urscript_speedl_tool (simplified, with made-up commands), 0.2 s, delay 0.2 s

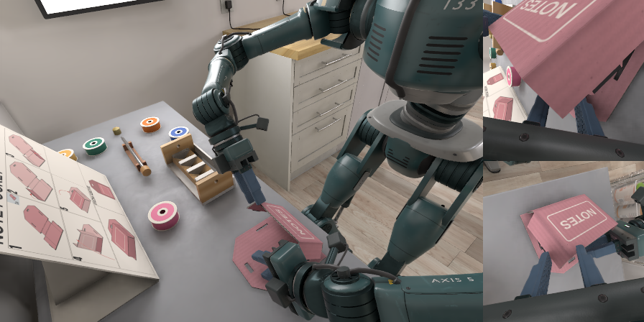R -8 415 390, 37 78 -51, 39 -62 -68, 36. L 1 483 275, -50 61 61, 38 79 -48, 32. Camera 1293, -5 63 78, 100 9 0

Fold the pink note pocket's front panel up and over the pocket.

right: speedl(in_tool([-0.040, -0.034, 0.047, 0.06, 0.15, 0.02]), a=5)
right: rq_move(171)
left: speedl(in_tool([0.000, 0.000, 0.000, 0.00, 0.00, 0.00]), a=5)
left: rq_move(180)
